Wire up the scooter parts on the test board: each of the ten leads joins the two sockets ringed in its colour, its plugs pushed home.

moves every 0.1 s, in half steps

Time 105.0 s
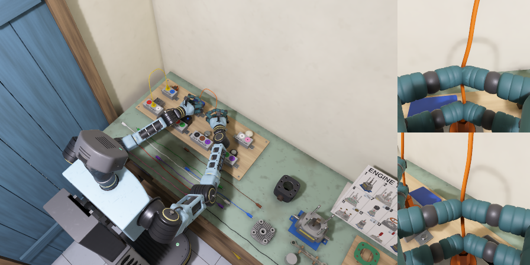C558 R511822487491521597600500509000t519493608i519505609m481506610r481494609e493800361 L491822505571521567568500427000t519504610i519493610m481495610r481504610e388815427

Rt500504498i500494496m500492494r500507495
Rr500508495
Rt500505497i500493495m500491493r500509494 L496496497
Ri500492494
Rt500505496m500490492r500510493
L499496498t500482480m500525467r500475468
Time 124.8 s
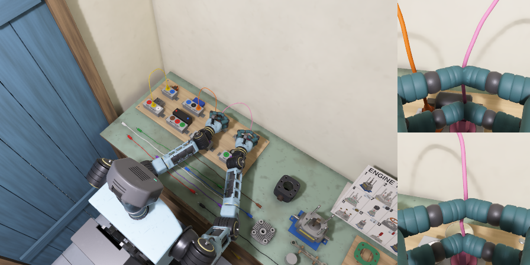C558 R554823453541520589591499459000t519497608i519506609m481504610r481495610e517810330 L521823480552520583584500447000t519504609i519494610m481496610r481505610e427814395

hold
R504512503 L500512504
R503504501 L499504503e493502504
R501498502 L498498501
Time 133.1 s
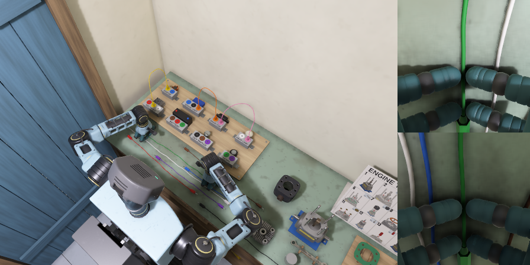C558 R505850396505600496562500579001t519492608i519509608m481510609r481491609e536794330 L415850467495600504439500421002t519508608i519491608m481491609r481509609e358784418

Rm500495500r500505500 Lt500496501i500504501m500505500r500495500
Rt500504501i500496501m500495500r500505500 L499500498t500496501i500504501m500505500r500495500
Rt500505500i500495500m500494499r500506499 Lt500495500i500505500m500506499r500494499
Rm500494499r500506499 Lt500495500m500506499r500494499
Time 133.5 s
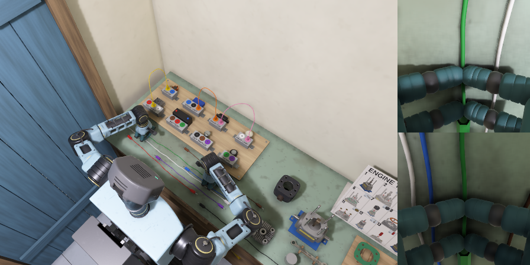C558 R505850396505600496562500579000t519495610i519507610m481507611r481493611e536794330 L415850467495600504439500421000t519505610i519493610m481493611r481507611e358784418

Rt500505499i500494499m500493498r500506498 Lt500495499i500506499m500502498r500495498
Rt500505496i500493495m500492493r500508493 Lt500498499i500504499r500498498
Rt500512489i500482484m500481481r500519481 Lt500491492i500513489m500515487r500486487
Rt500517481i500475471m500475467r500525467 Lt500485484i500522477m500524475r500477475
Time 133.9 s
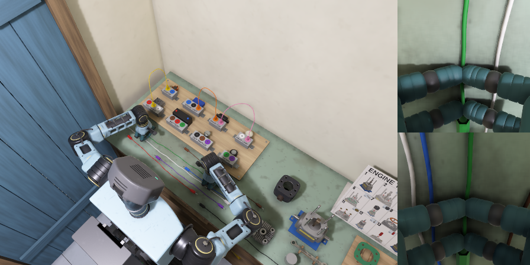C558 R505850396505600496562500579000t519496610i519507610m481506611r481494611e536794330 L415850467495600504439500421000t519504610i519493610m481493611r481506611e358784418

Rt500518479i500474468m500474464r500526464 Lt500481478i500526466m500527464r500474464
R499490498t500518480r500526465 L501490497i500525468r500474466
R500464500502500499500i500475469m500474466 L505464497502498499500m500525466
R502438504511502503500 L512438498502490490500
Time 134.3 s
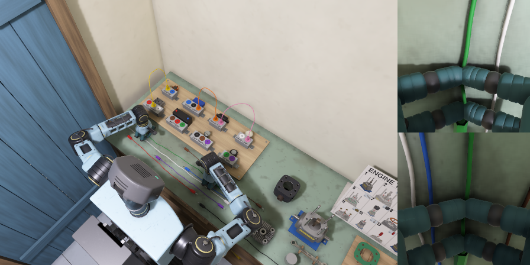C558 R505849397505600496562500579000t519496609i519506609m481505611r481495610e536793330 L415849468495600504439500421000t519504609i519493609m481495610r481505610e358784419

R504422507525506509500 L521422498502478478500
R504420512541506517500 L530420498503466467500
R505420518550504526500e541492436 L540420499504456460500
R507424521555502532500 L546426501504450455500
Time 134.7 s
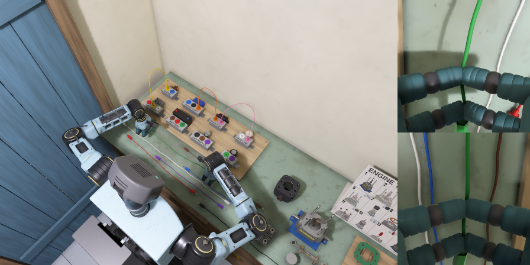C558 R505835399497599516564490576000t519496609i519506609m481505611r481495610e542792323 L420836468510599506454510412000t519504609i519493609m481495610r481505610e353777418

R508428523555502537500 L550430501504446453500
R510434524554506539500 L551436503506446452500
R513438525553510540500 L551442503508448451500
R516444526548516540500 L552446504510450450500
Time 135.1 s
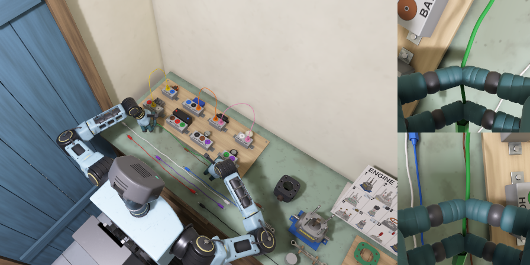C558 R506825404479588542569483571000t519496609i519506609m481505611r481495610e546793310 L428825469531594515484521403000t519504609i519493609m481495610r481505610e349777414

R518448529546522541500 L554450503512450449500
R519454533544530540500 L558454503513452448500
R523460535541538539500 L561458504515456447500
R526466536539548536500 L561464504515460447500
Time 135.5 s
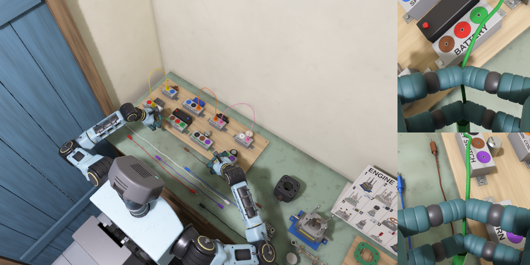C558 R508815410468567567582484555000t519497609i519506609m481505611r481495610e545797301 L438817470551580533520526406000t519504609i519493609m481495610r481505610e350788407

R527472538535554532500 L561468504513464448500
R524478537532560526500 L560474502512468449500
R524484537529564521500 L558480503512474451500
R523492535526566516500r500525467 L555486505512478453500
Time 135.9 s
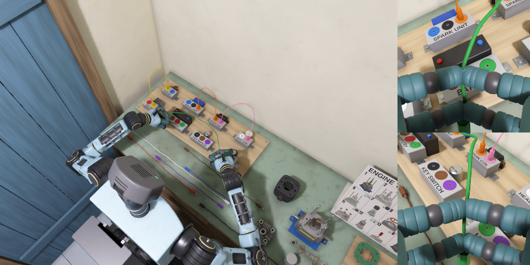C558 R513810417482548586597492524000t519497609i519506609m481505611r481495610e538806298 L449811472563559550547523415000t519504609i519493609m481495610r481505610e355800400

R525496534525568509500 L552492504510482454500
R527500533525570505500e376576535 L550496505507484458500
R527504533523572501500e363566545 L551502507505486459500
R524508533521568498500r500525466e363552549 L549506508505488461500
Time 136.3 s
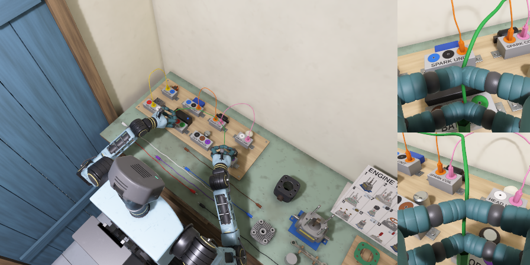C558 R519810425519533593598498480000t519497609i519506609m481505611r481495610e519819303 L459810474570537561562511422000t519504609i519493609m481495610r481505610e364812393

R522510529521562496500e372534549 L544510511505488466500
R519514528518550495500 L540512513504490473500
R517516527513536495500 L539516514503494480500
R516518526508522498500 L534516514502496487500
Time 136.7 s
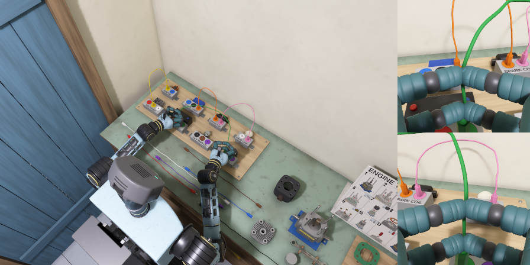C558 R524812430547523585587499451000t519497608i519506609m481505610r481495610e501823310 L467812477571523566568502426000t519504609i519493609m481495610r481505610e374818389

R512516523 L526516511
R509512513 L517510507
L508504503500500500500
hold
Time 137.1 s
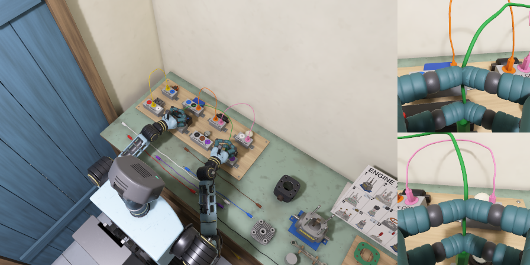C558 R526814433551521583585500447000t519497608i519506609m481505610r481495610e498822313 L470814479571520567568500427000t519504609i519493609m481495610r481505610e378820389

L501498497
hold
hold
hold
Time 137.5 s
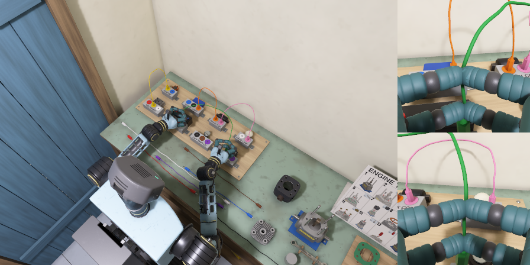C558 R526814433551521583585500447000t519497608i519506609m481505610r481495610e498822313 L470814479572521567568500427000t519504609i519493609m481495610r481505610e378820389

hold
R501498497
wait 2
R501500497
R501504493 L500504500
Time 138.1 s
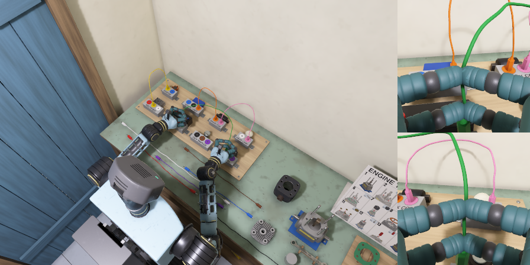C558 R526814433551521583585500447000t519497608i519506609m481505610r481495610e498822314 L470814479572521567568500427000t519504609i519493609m481495610r481505610e378820389

R502514483 L497514504
R503520480 L498522505
R504522487 L500522504
R503522496 L504520503
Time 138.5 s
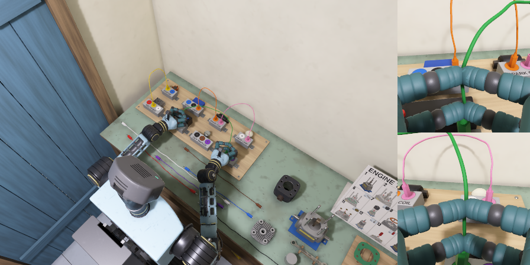C558 R526817431551521583585500447000t519497608i519506609m481505610r481495610e498823311 L470817480571521567568500427000t519504609i519493609m481495610r481505610e378819389

R504520503 L505518502
R504514503 L505514502
R503510501 L503510501
R499506498 L500506496
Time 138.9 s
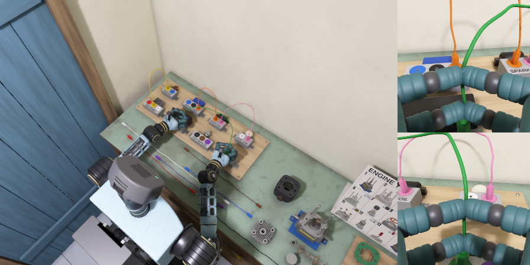C558 R527820432551521583585500447000t519497608i519506609m481505610r481495610e498823311 L471820481572521567568500427000t519504609i519493609m481495610r481505610e379820389

R495506498 L494504489
R492506497e500502500 L490504485
R490506498e500502500 L488506481
R492506497e500502500 L490504485
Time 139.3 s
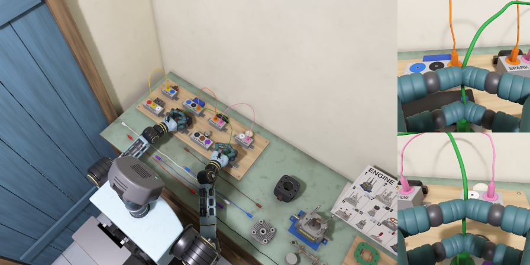C558 R526820432551521583585500447000t519497608i519506609m481505610r481495610e497823311 L470820479572521567568500427000t519504609i519493609m481495610r481505610e378820388

hold
hold
hold
hold
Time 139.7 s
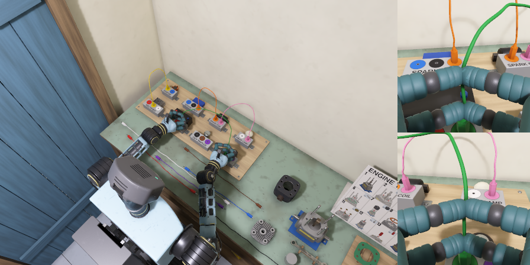C558 R525821432551521583585500447000t519497609i519506609m481505610r481495610e497823311 L469820478571521567568500427000t519504609i519493609m481495610r481505610e377820387

L501500497
hold
hold
hold
hold
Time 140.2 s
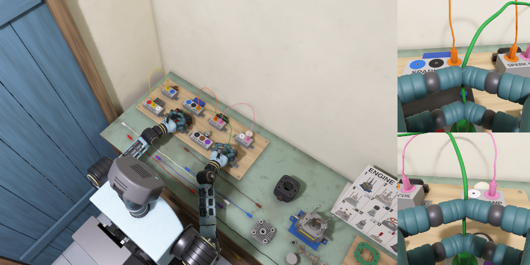C558 R525821432551521583585500447000t519497608i519506609m481505610r481495610e497823311 L469821478571521567568500427000t519504609i519493609m481495610r481505610e377820387

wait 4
Rm500475466
R500508500 L502508499
R501516502 L501514502
R501518502 L500518500
R500520500 L498520501
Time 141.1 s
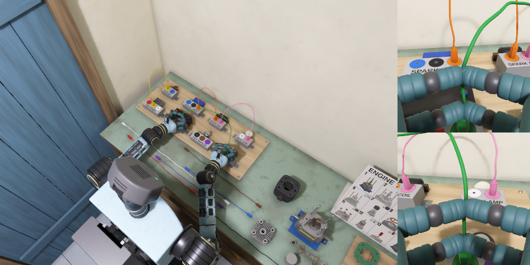C558 R525822432551521583585500447000t519497609i519506609m481505610r481495610e497823311 L469821478572520567568500427000t519504609i519493609m481495610r481505610e377820387

R502520499 L500520500
R504522500 L503522501t500482480
R506520503 L505522502
R505522504 L504520503
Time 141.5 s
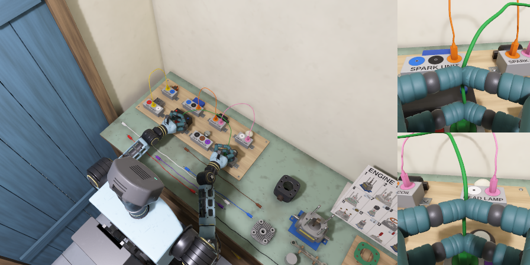C558 R525823432551521583585500448000t519497608i519506609m481505610r481495610e497823311 L469823478572520567568500427000t519504609i519493609m481495610r481505610e377820387

R505524504 L503522505
L503522505
R505524504 L502522504
Lm500525467
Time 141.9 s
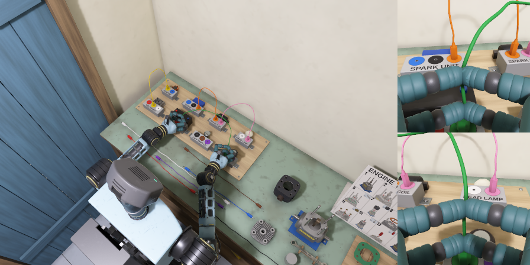C558 R525823432551520583585500448000t519497609i519506609m481505610r481495610e497823311 L469823478572520567568500427000t519504609i519493609m481495610r481505610e377820387

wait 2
L503522505
Rr500525467
hold
L502520504
R503514505 L502512504
R502506504 L501504502
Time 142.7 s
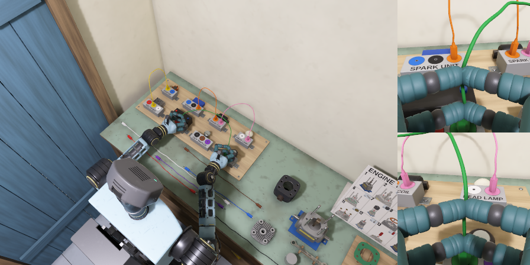C558 R525823432551521583585500448000t519497609i519506609m481505610r481495610e497823311 L469823478572520567568500427000t519504609i519493609m481495610r481505610e377820387

R501500502 L500498500
R501496502 L500496500
R502494499 L502494499
L501494497
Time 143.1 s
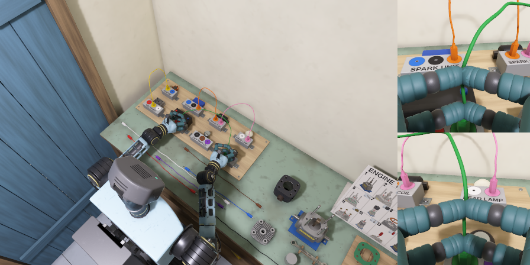C558 R525822432551522583585500447000t519497609i519506609m481505610r481495610e497824311 L469822478571521567568500427000t519504609i519493609m481495610r481505610e377820387

R501496497
hold
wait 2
Rt500515483i500477472m500477470r500523470 Lt500484482i500523472m500523470r500477470
Rt500506492i500486486m500487485r500513485 Lt500493491i500514486m500513485r500487485
